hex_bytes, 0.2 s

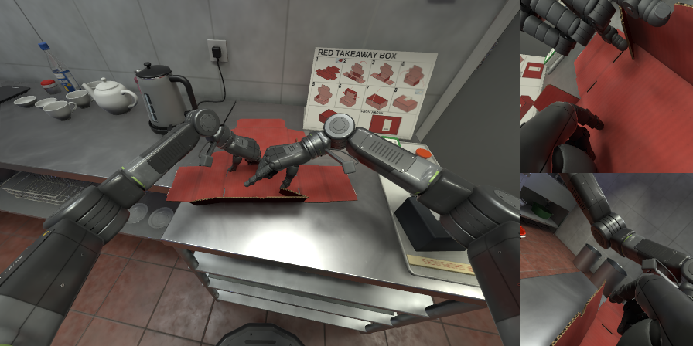R 17 402 334, -44 89 -12, -86 -46 -23, 67, tips 14 -8 123, 16 103 125, 6 44 75, -10 40 67, -21 39 60. L -35 464 454, 4 98 19, -100 4 2, 75, tips 15 17 119, 16 -103 124, 6 -44 75, -10 -40 66, -22 -39 60. Base. Head 0 38. Camera 1276, 0 73 69, 100 0 0

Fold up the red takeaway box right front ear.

87283782C80282F7995158128058088008008008008008008008008008008008008008008008008008005EC800800800800800800800800800800800800800800800800800800800800
